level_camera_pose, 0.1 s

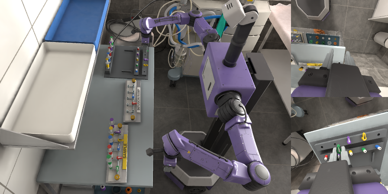R 39 1075 1302, -1 100 0, -8 0 -100, 14. L 137 997 425, 0 100 0, -12 0 -99, 38. Camera 1159, 3 78 63, 100 -4 0
R510769576499600500492500400014 L534749356500600500488500401038

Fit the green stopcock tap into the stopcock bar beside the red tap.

R508767562500600500475500403011
